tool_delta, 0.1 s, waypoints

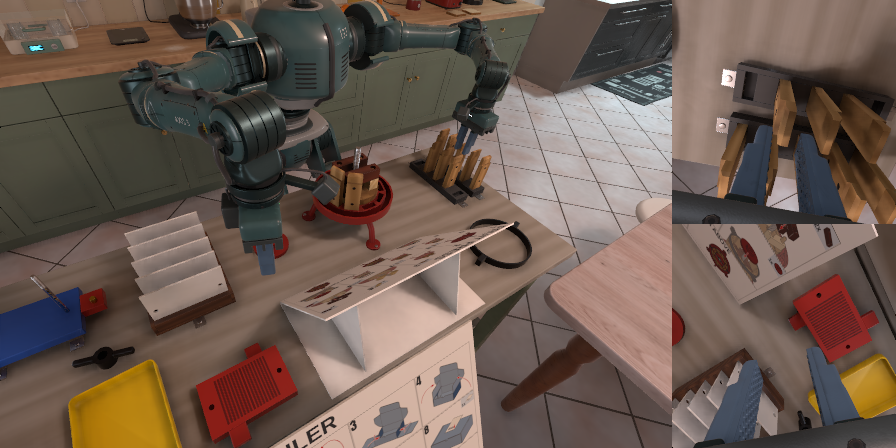R -81 390 314, 0 100 0, 21 0 -98, 36. L 397 515 837, -2 100 1, -51 -2 86, 20. Base. Camera 677, 4 71 70, 100 -6 0

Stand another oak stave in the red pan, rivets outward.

R500500500 L500500500 B500501500
